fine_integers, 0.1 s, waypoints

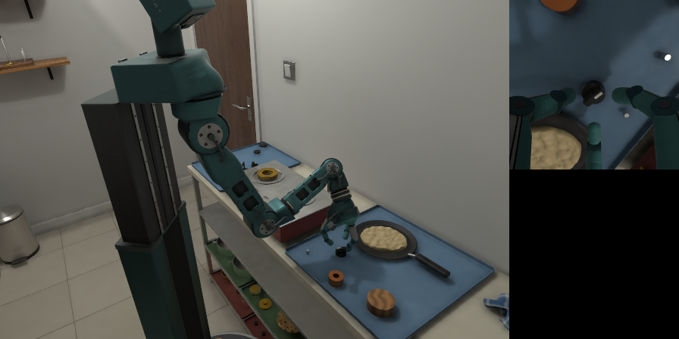R 426 177 56, 0 0 -100, -62 78 0, 50, tips 0 -34 152, 29 17 152, -28 16 152. Base. Camera 394 -732 789, -23 86 -46, 97 22 -7
42588,17720,5569,-10339,29659,45,4970,0,-3352,15237,2870,1657,15216,-2840,1640,15241,0,0,0

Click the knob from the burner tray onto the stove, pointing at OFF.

42783,17764,2969,-10387,29640,64,4963,0,-3360,15235,2800,1664,15210,-2799,1614,15234,1,0,-2
